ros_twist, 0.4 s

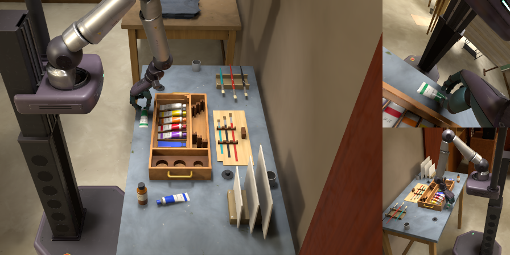R 294 121 55, 13 0 -99, -99 0 -13, 16, tips 15 31 125, 24 63 126, 6 62 125, -10 40 66, -22 39 60. Base. Camera 446 -1165 1108, 3 74 -67, 100 -2 2

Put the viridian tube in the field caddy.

twist: {linear: {x: -0.001, y: -0.001, z: -0.002}, angular: {x: 0.00, y: 0.00, z: 0.00}}
gripper: {position: 0.016}
thumb: {thumb_x: 0.000, thumb_y: 0.000, thumb_z: 0.000}
index: {index_x: 0.000, index_y: 0.000, index_z: 0.000}
middle: {middle_x: 0.000, middle_y: 0.000, middle_z: 0.000}
ring: {ring_x: 0.000, ring_y: 0.000, ring_z: 0.000}
little: {little_x: 0.000, little_y: 0.000, little_z: 0.000}
cmd_vel: {linear: {x: 0.000, y: 0.000}, angular: {z: 0.000}}
